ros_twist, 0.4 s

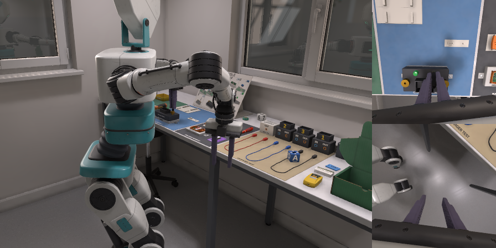R 394 -180 96, 0 0 -100, 91 -41 0, 48. L 233 638 88, 0 0 -100, 71 -70 0, 12. Base. Camera 175 -1227 614, 7 94 -32, 100 -7 2

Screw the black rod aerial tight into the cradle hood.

right_twist: {linear: {x: 0.000, y: 0.000, z: 0.000}, angular: {x: 0.00, y: 0.00, z: 0.00}}
right_gripper: {position: 0.048}
left_twist: {linear: {x: -0.001, y: 0.001, z: 0.000}, angular: {x: 0.00, y: 0.00, z: -1.85}}
left_gripper: {position: 0.000}
cmd_vel: {linear: {x: 0.000, y: 0.000}, angular: {z: 0.000}}
